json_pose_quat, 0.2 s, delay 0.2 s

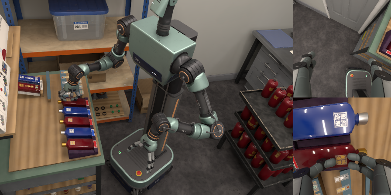R 430 -336 84, 23 -12 -97, 84 -47 26, 24, tips 0 -22 130, 12 19 131, -12 20 131. L 421 311 212, 43 0 -90, 0 -100 0, 126, tips 0 75 145, 12 -74 147, -12 -74 147. Base. Camera 961 738 1331, -54 -45 -71, -73 67 13
{"right": {"position": [0.430, -0.336, 0.084], "rotation": [0.110, 0.855, 0.502, 0.072], "gripper": 0.024, "thumb": [0.000, -0.022, 0.130], "index": [0.012, 0.019, 0.131], "middle": [-0.012, 0.020, 0.131]}, "left": {"position": [0.421, 0.311, 0.212], "rotation": [0.001, 0.975, 0.001, 0.222], "gripper": 0.126, "thumb": [0.000, 0.075, 0.145], "index": [0.012, -0.074, 0.147], "middle": [-0.012, -0.074, 0.147]}, "base": [0.000, 0.000, 0.000]}

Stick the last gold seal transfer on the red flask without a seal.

{"right": {"position": [0.432, -0.335, 0.083], "rotation": [0.112, 0.830, 0.543, 0.064], "gripper": 0.025, "thumb": [0.000, -0.023, 0.130], "middle": [-0.012, 0.021, 0.131]}}
